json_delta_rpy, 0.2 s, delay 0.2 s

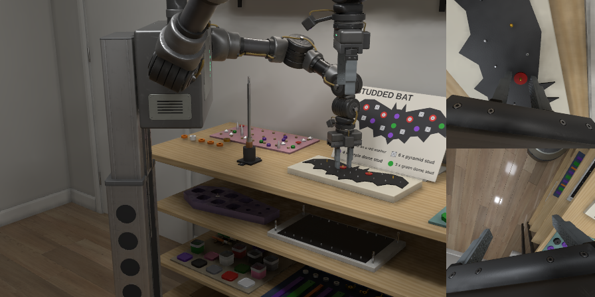R 477 -416 450, 0 0 -100, 0 100 0, 110. L 582 240 40, 0 0 -100, 97 25 0, 32. Base. Camera 286 -1647 679, -6 95 -29, 100 6 -2

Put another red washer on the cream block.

{"left": {"position": {"x": 0.3, "y": -0.3, "z": 16.2}}}
